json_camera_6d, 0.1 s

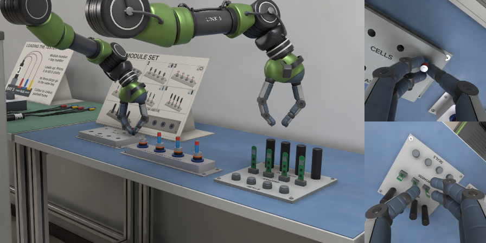R 223 -6 1180, -9 99 14, -100 -9 1, 15, tips 0 -16 145, 12 16 147, -12 16 147. L -158 23 1631, -2 98 21, 95 8 -29, 0, tips 0 9 146, 12 -10 148, -12 -4 145. Base. Camera 388, 2 -98 -20
{"right": {"position": [0.223, -0.006, 1.180], "rotation": [-0.026, 0.137, -0.990, -0.996, -0.091, 0.014], "gripper": 0.015, "thumb": [0.000, -0.016, 0.145], "index": [0.012, 0.016, 0.147], "middle": [-0.012, 0.016, 0.147]}, "left": {"position": [-0.158, 0.023, 1.631], "rotation": [0.298, -0.194, 0.935, 0.955, 0.079, -0.287], "gripper": 0.000, "thumb": [0.000, 0.009, 0.146], "index": [0.012, -0.010, 0.148], "middle": [-0.012, -0.004, 0.145]}, "base": [0.000, 0.000, 0.000]}

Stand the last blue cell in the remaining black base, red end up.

{"right": {"position": [0.223, -0.005, 1.180], "rotation": [-0.026, 0.137, -0.990, -0.996, -0.091, 0.014], "gripper": 0.015, "thumb": [0.000, -0.016, 0.145], "index": [0.012, 0.016, 0.147], "middle": [-0.012, 0.015, 0.146]}, "left": {"position": [-0.158, 0.008, 1.628], "rotation": [0.298, -0.193, 0.935, 0.955, 0.079, -0.287], "gripper": 0.000, "thumb": [0.000, 0.003, 0.143], "index": [0.012, -0.002, 0.144], "middle": [-0.012, -0.005, 0.145]}, "base": [0.000, 0.000, 0.000]}
